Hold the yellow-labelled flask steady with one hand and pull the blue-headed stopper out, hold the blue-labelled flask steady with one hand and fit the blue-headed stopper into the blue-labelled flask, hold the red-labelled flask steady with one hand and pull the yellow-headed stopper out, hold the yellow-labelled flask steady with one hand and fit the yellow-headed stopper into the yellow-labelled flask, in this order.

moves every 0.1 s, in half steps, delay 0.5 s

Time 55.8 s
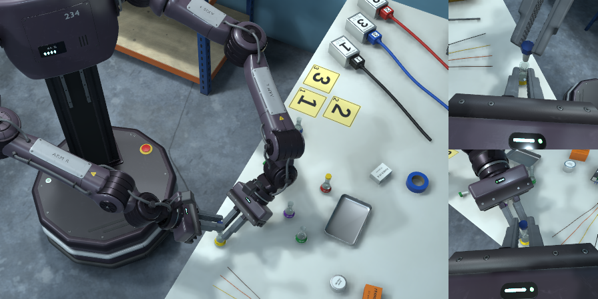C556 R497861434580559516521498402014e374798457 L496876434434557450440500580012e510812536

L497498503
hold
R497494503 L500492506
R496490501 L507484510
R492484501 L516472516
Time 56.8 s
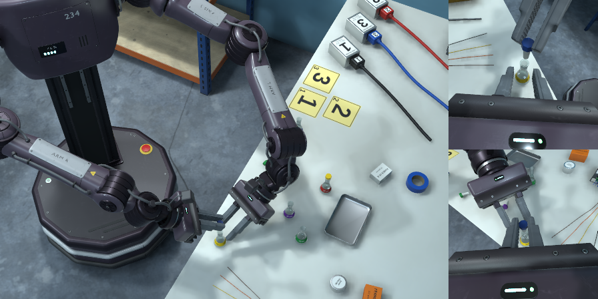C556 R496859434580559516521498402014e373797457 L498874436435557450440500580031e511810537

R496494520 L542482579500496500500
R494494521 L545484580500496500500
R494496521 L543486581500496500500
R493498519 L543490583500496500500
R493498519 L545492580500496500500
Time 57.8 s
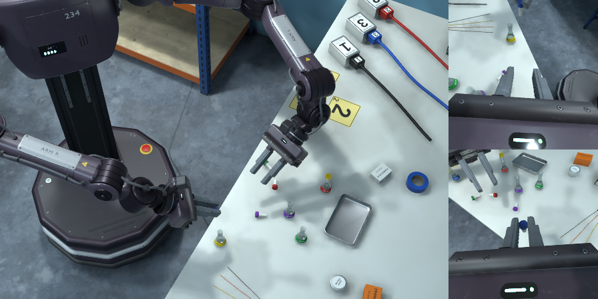C556 R494856442580558516521498402014e367794454 L521862472438557446434500576031e519801570

R494498521 L543500581500496500500
R495498518 L543502581500496500500e499492498
R495500518 L538502574500496500500e501492489
R495500516 L530504560e505494475
R496500514 L523506552500498500500e508500466
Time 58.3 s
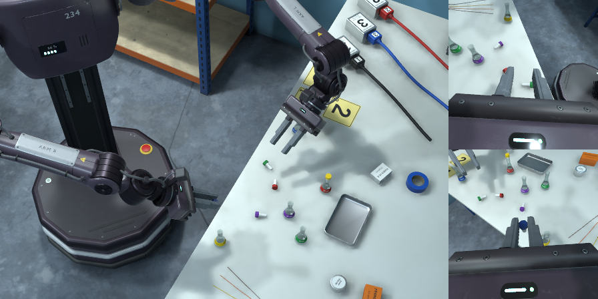C556 R493855447580557516521499402014e365795453 L535862494441557444431500573031e519796580

R495500512 L522506548e507494458
R495500512502500499500 L521508546503498501500e506488454
R495500512e507498502 L523506545502496499500e504490461
R495500510 L522508548e503490476
R497498511 L518512543500498500500e500496485
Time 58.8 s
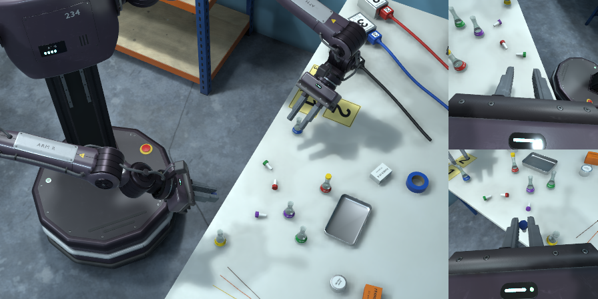C556 R493856451580557516520499402014e364795453 L546863512442557441429500570031e519793579

R497502509 L513510534e501500497
R497500505 L504506520e497502499
L498500507e500504494
R496498501
hold
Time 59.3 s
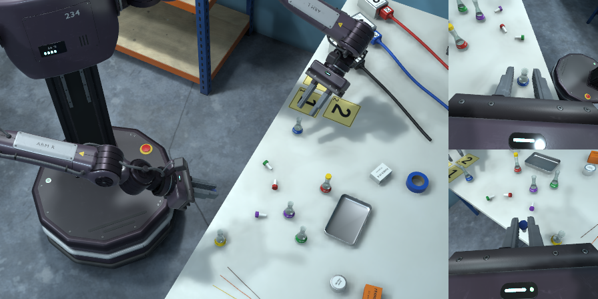C556 R492856454580557517520500402014e363795453 L553865523444557440427500569031e520791573

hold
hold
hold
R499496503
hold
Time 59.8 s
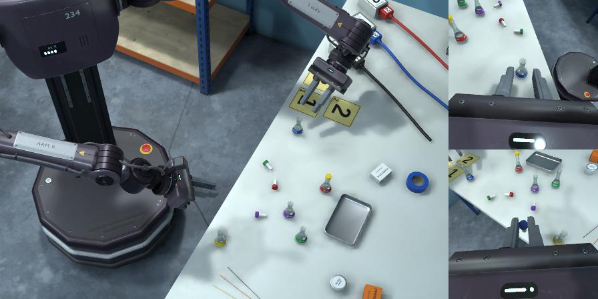C556 R492857455580557517520500402014e363795453 L554867527444557440427500568031e520791573

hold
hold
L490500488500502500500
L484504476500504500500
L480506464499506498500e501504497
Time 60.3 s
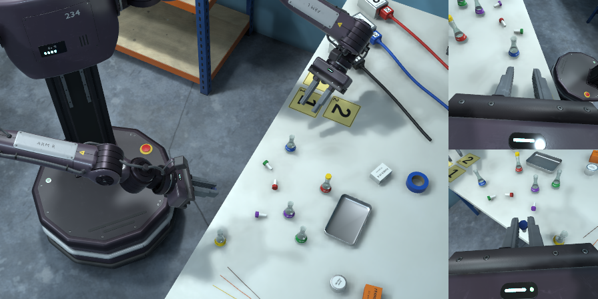C556 R493856455580557517521500402014e363795453 L554867527444557440427500568031e520791573

L479508461499508498500e500504494
R496498501 L478508459500508500500
L478510459500506500500
L476510459499506498500
L477510461500508500500
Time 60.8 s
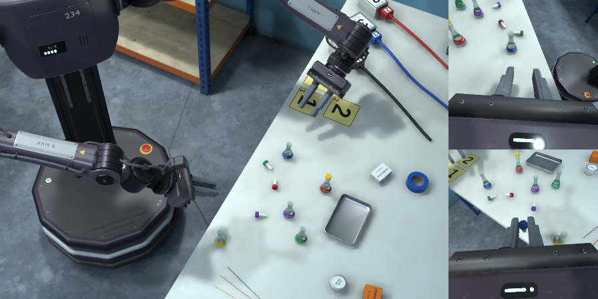C556 R493856455580557517520500402014e363795453 L552868522442557442429500571031e520791573

L476510459500508500500
L476512459499508498500
L476512466499506498500
L478512471500506500500
L481510479
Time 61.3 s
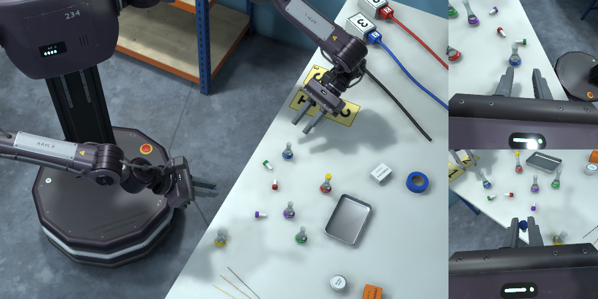C556 R492856455580557517520500402014e363795453 L547872510438557446435500576031e520793568

L483506487500502500500
L488502495
hold
hold
L496498501499500498469
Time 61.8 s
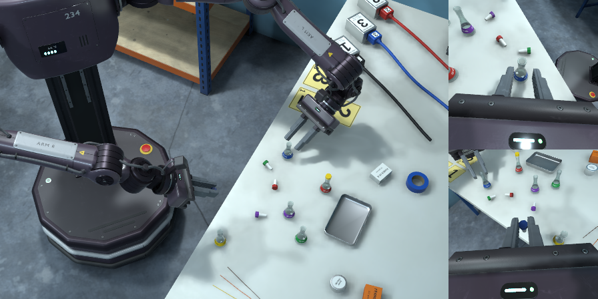C556 R492856455580557517521500402014e363795453 L542875501435557450439500579031e520795563

hold
hold
hold
hold
hold
hold
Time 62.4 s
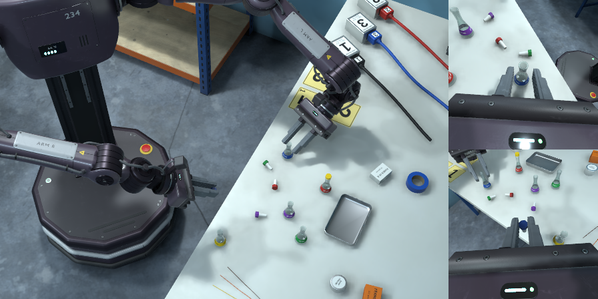C556 R492856455580557517521500402014e363795453 L541876500435557450440500580031e520796563

hold
L496496501
L494486500
L490474495500502500500
L480468483
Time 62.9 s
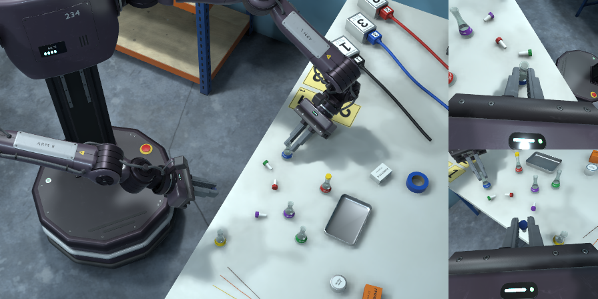C556 R492856455580557517520500402014e363795453 L541876500435557450440501580012e520796563

L469468470500502500500
L456472455500504500500
L446476444
L439484435500504500500
L436488432500504500500
L433492429500504500500
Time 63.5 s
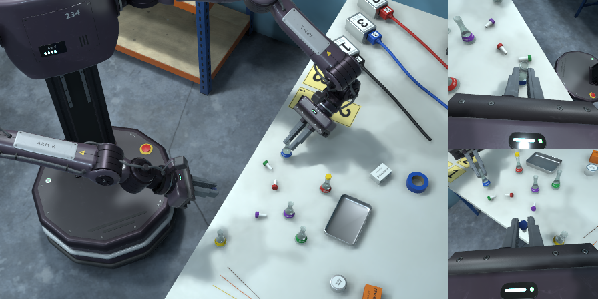C556 R492856455580557517521500402014e363795453 L539871497434557451440501580012e520794566

R499498503 L436496430
R506498504 L436502432500502500500
R516498505 L437506434500504500500
R528498508 L444512438
R535500510499500503500 L452518448498502501500e493510458
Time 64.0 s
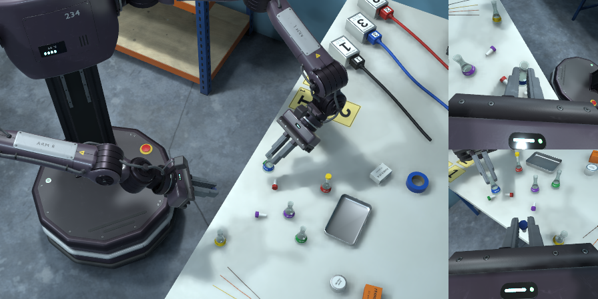C556 R492856455580557517520500402014e363795453 L524867480432558454444500583012e520796565

R537504511 L467524469e495510464
R535508510 L482524483499502498500e492512469
R528516508 L492522494e495514477
R519522507 L494516500
R508520504 L497510503
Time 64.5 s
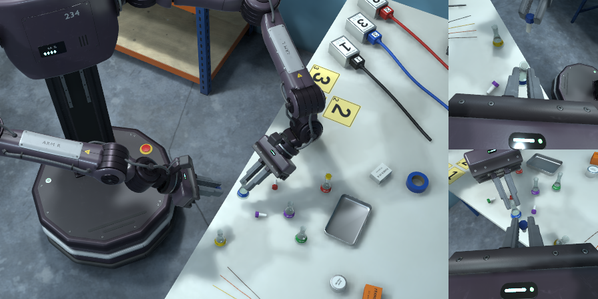C556 R496856455580557517521500402014e367796454 L509869463431558456446500584012e519800558

R501516502 L497506503
hold
hold
L498498501
hold
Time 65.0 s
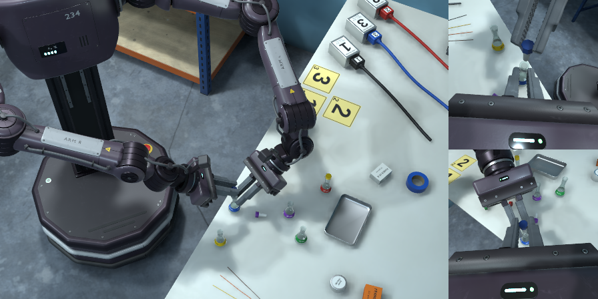C556 R506861458580558517521500402014e378799459 L505876458431558457447500585012e518802553

R496500501
R497502503497500503500
R496506506494500506500
R497508503
R497510503
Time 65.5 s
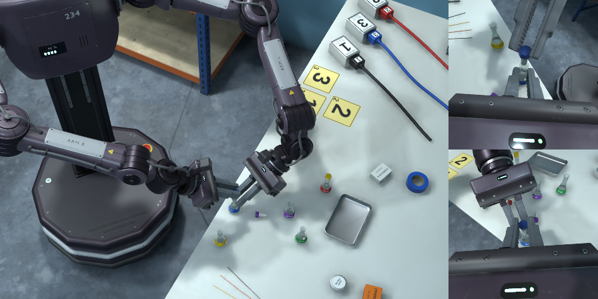C556 R506863458580558517521500402014e378799460 L505876458431558457447500585012e518803552

R496512501
R496516501500500500500
R496514501
R496510501500500500510
R496506501
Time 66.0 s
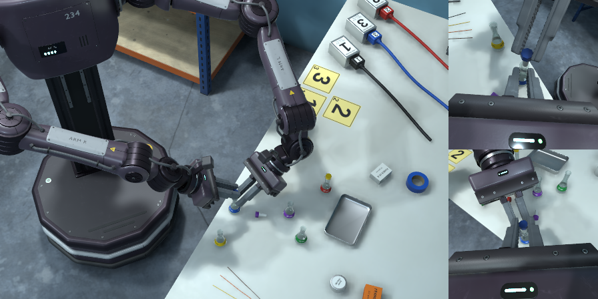C556 R506864458578561515521498402014e379799460 L505876458431558457447500585012e518802552

hold
hold
R496496501
R496488501
R498480501
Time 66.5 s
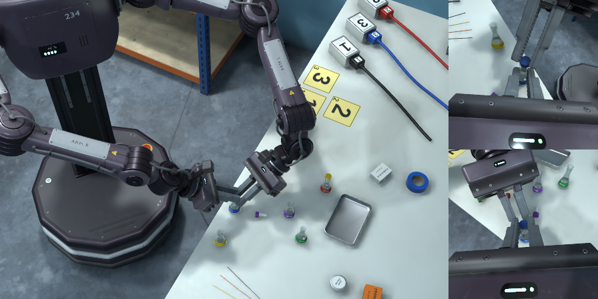C556 R506868458578561515521498402014e380802461 L505876458431558457447500585012e518802552

R499480503
R497482503
hold
hold
hold
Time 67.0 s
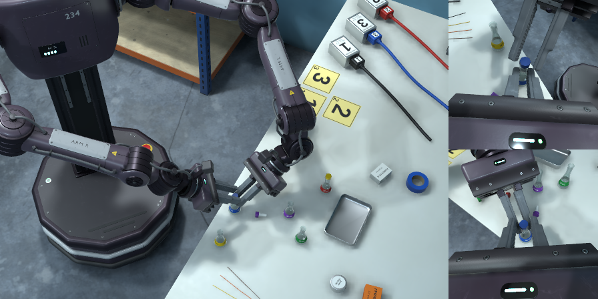C556 R506867458578561515521498402024e380801461 L505876458431558457447500585012e518802552

R499498503500500500484
hold
R496498501
hold
hold
hold
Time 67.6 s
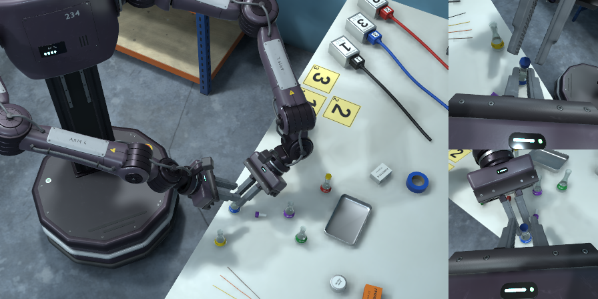C556 R506865458578561515521498402024e379800460 L505876458431558457447500585012e518802552

hold
hold
R496500501
R496506501
R498512501
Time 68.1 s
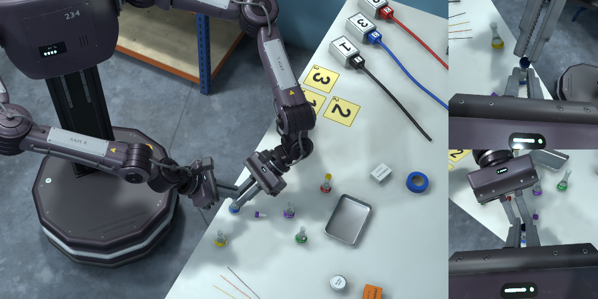C556 R506865458578561515521498402006e379800460 L505876458431558457447500585012e518802552

R499512503
R495516504
R494520502
R494522500
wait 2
R492504501e509490503
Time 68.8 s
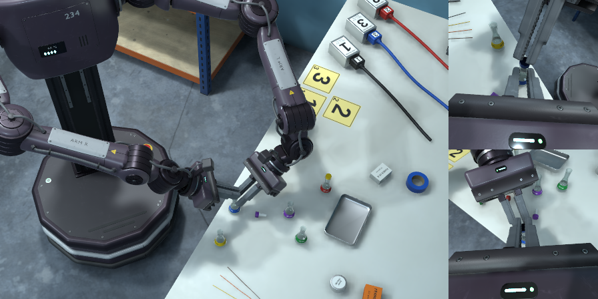C556 R506866458578560515521498402006e380801461 L505876458431558457447500585012e518802552

R490490501
R487478500
R479468498500500500507 L497496503
R465462495501500497500 L497486505
R458460493503500495518 L501474508500498500500
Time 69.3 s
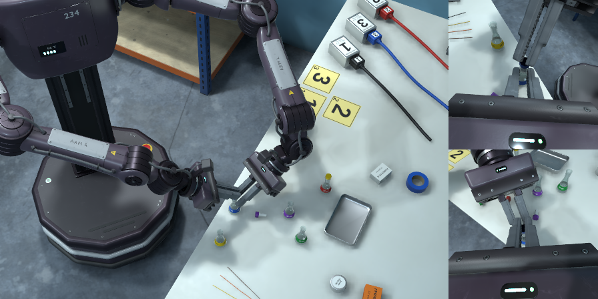C556 R506866458579559515521498402006e379801461 L505876458431558457447500585012e518802552

R455464491 L512468519
R458472493503498497519 L526468534500498500500
R469488495503498497500 L539472549
R480504496 L549478560500498500500
R489506499 L555484566500496500500
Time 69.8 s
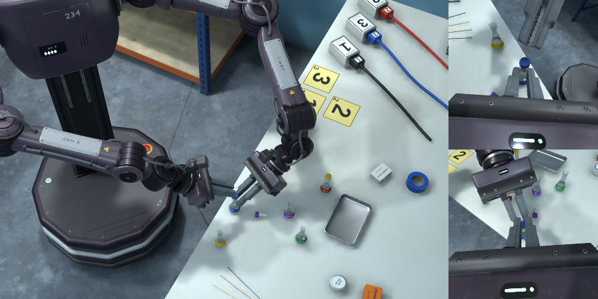C556 R501860457579560515520498402006e371796456 L505875458431558457447500585012e518801554

L559488572500496500500
R496498501 L557494572500496500500
L557498572
L557502572500496500500
L556506570
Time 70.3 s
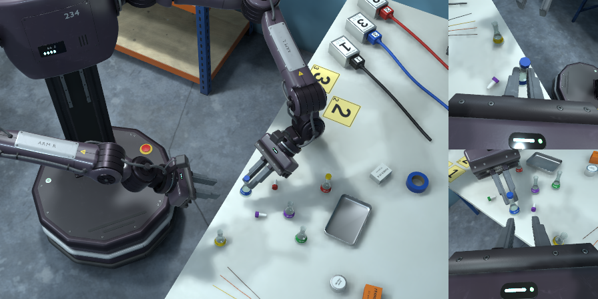C556 R493856455580558517521500402028e364796453 L515868470432558455445500583012e520797563

L550514564500498500500
L541518550500498500500
L526524536500498500500
L513524521
L501522510
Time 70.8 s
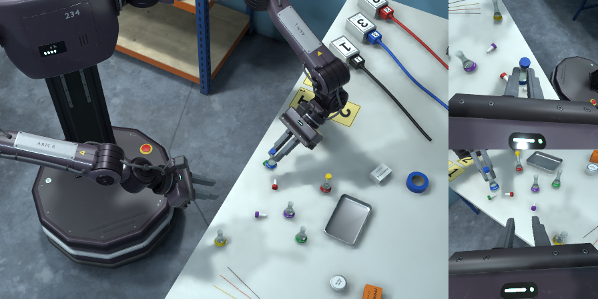C556 R492856455580558517521500402028e363796453 L531867488434558452442500581012e520794567

L497518503e498510494
L496512501e499508496
L496506501500498500519e498508494
Le499508492
hold
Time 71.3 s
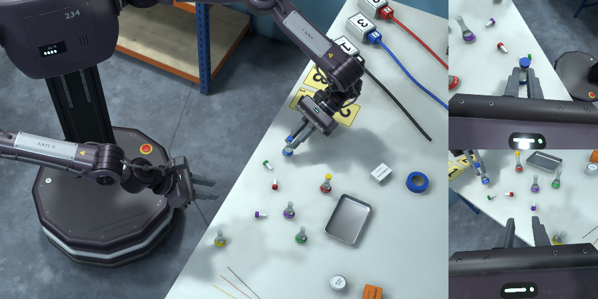C556 R493856455580558517521500402028e363796453 L541873500434557451440500580012e520795561

hold
hold
hold
hold
hold
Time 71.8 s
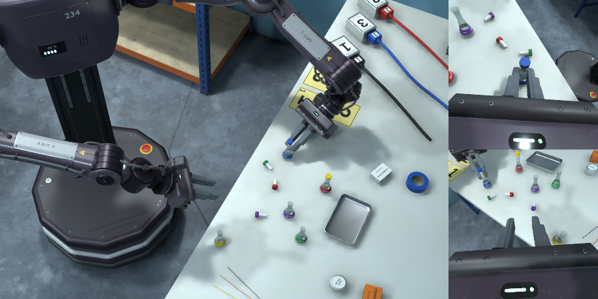C556 R492856455580558517521500402028e363796453 L541876500434557451440500580012e520796561

L504488507
L512478513
L519466519
L521460519500498500500
L519468500499488498500
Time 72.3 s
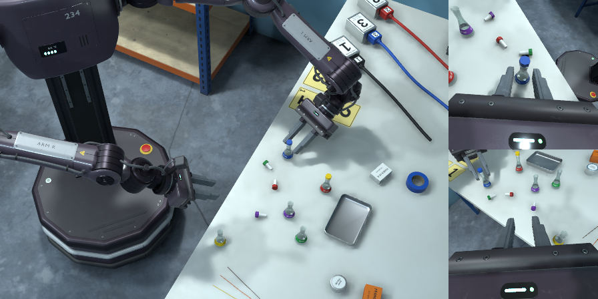C556 R493856455580558517521500402028e363796453 L542876500434557451440500580031e520796561

L515482482500476500500
L515492476501470502500
L517494474500468500500e497520564
L520492471500466500500e495510575
L524486469499464498500
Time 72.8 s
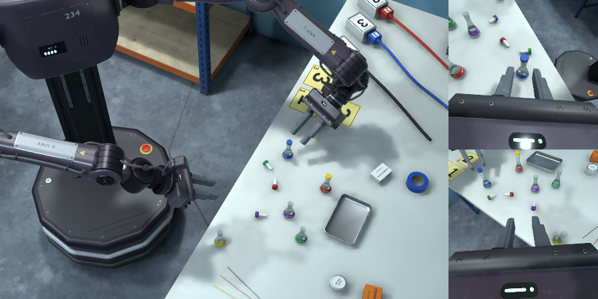C556 R493856455580558517521500402028e363796453 L547869503436557449438500579031e520792560

L524488465499462498500
L526490464499462498500
L524492465497462499500
L523494465498462501500
L523496467498464501500
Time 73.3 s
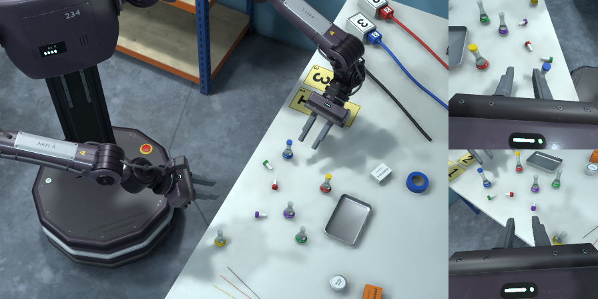C556 R493856455580558517521500402028e363796453 L553868495455558432416499555031e519795580

L522498472499466498500
L518500477499470498500
L512500484498478501500
L506502492500488500500
hold
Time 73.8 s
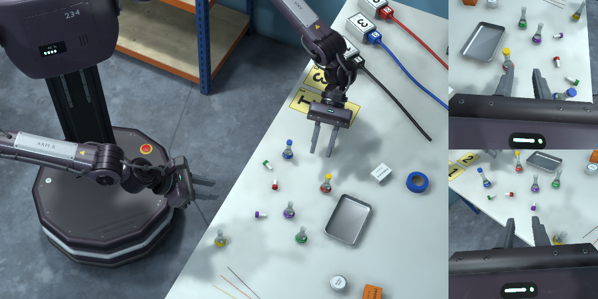C556 R492856455580558517521500402028e363796453 L561866485481558420403500523031e517793588

L496498499500498500500
L496496501
hold
hold
hold
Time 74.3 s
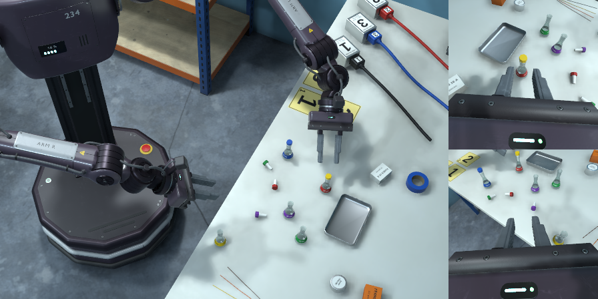C556 R492856455580558517521500402028e363796453 L565867481495558419400500506031e517792588

hold
L498498501
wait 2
L496508495
L496518489
L496526482
L497528478
L495526478
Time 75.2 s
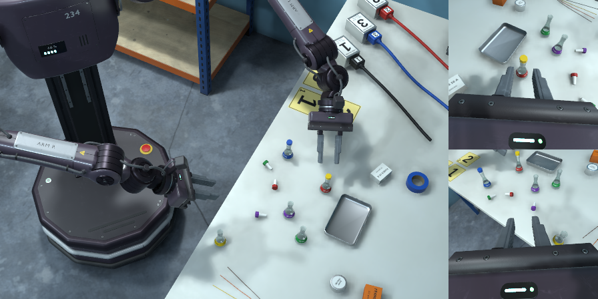C556 R492856455580558517521500402028e363796453 L565867481496558419400500505031e517792589

L496520480497500499500
L495512483
L496508489
L498502494
hold
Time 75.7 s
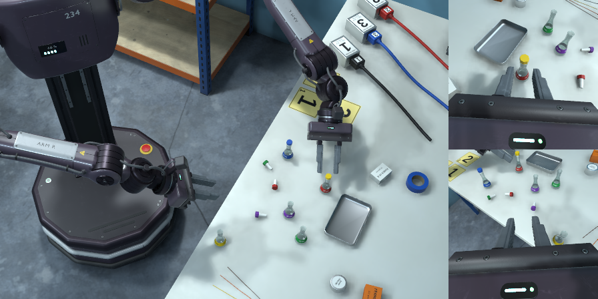C556 R493856455580558517521500402028e363796453 L565874476496558419400500505031e518798583

hold
L496496501500500500469
hold
L496498501
hold
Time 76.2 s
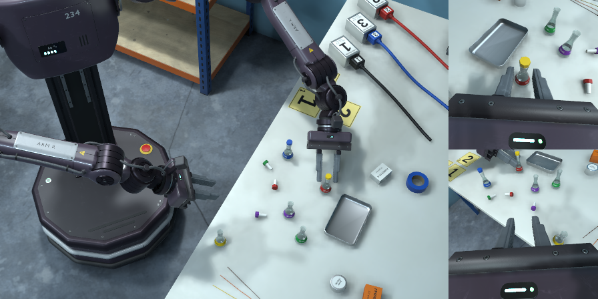C556 R492856455580558517521500402028e363796453 L565877473496557418400500505031e518801581

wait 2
L496496501
L496486501500504500500
L492472501500510500500
L483458499500514500500
L469452495500518500500
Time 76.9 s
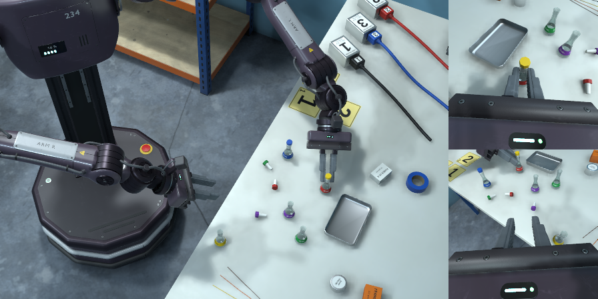C556 R492856455580558517521500402028e363796453 L565876473496557418400500505012e518801581

L448450489500524500500
L429454481500530500500
L415464479500532500500
L406474475500532500500
L402484475500532500500
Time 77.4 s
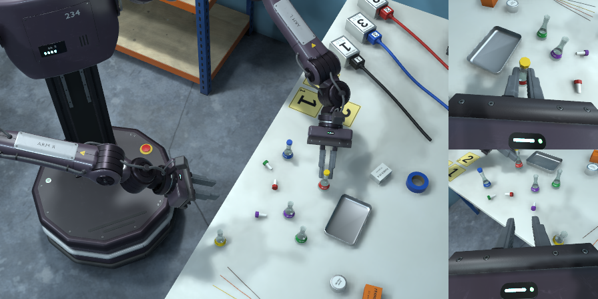C556 R493856455580558517521500402028e363796453 L562870472489557419401500513012e518799581

L400492477500534500500
L402500477500534500500e504508461
L404504476500534500500
L405512478500532500500
L408524481500532500500
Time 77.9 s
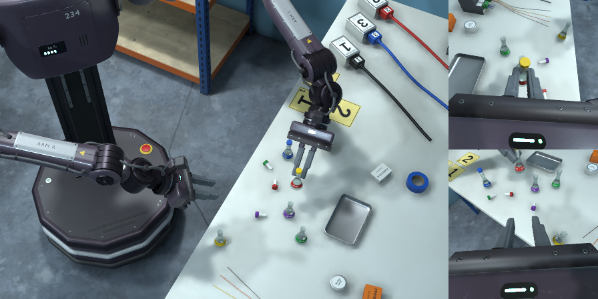C556 R492856455580558517521500402028e363796453 L539861466465557426410500543012e519797579

R503502503 L424536485500530500500
R510508505 L444542489500526500500
R519514507 L465542495500520500500
R523518507e534510514 L483536499500512500500
R523518507e536510516 L492524502499506498500
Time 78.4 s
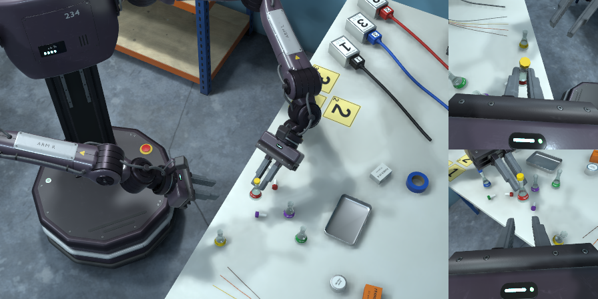C556 R492856455580558517521500402028e363796453 L515863460445557439426500567012e519799571

R519516507499502498500e530514514 L497518503
R513512506 L499512503
R508508504 L496506501
R503504501 L496500501
hold
